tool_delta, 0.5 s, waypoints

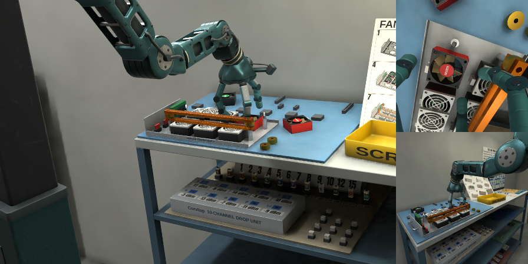R 63 501 1462, 0 100 0, -69 0 -72, 87, tips 0 -82 150, 32 19 154, -31 18 153. Base. Camera 1444, -4 35 94, 99 11 0

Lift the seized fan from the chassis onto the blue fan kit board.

R500500500500500500478t500507502i482490498m503498500 B500500500
